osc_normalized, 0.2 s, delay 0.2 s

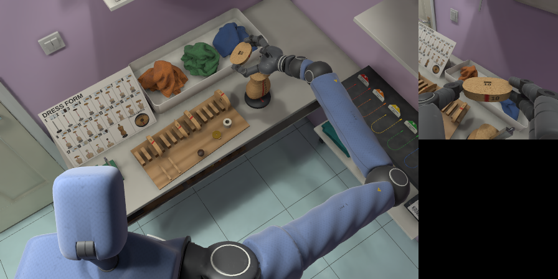R 972 -172 367, 45 80 -40, 89 -37 26, 89, tips 0 -60 177, 15 52 178, -15 51 178. Base. Camera -58 -271 1668, 44 12 -89, 16 -99 -5

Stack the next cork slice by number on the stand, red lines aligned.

[0.054, -0.153, -0.056, 0.238, -0.007, -0.192, 0.02, 0.000, 0.000, 0.000, 0.000, 0.000, 0.000, 0.000, 0.000, 0.000, 0.000, 0.000, 0.000]
